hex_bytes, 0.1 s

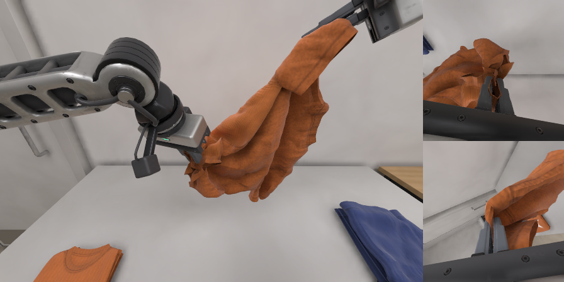R 184 -36 342, -72 53 45, 40 85 -35, 3. L -40 190 297, 26 85 46, -90 4 43, 7. Base. Head 0 27. Camera 1370, 0 45 89, 100 0 0

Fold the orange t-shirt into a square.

800800800800800800F248027F580F800800800F47800800800800800
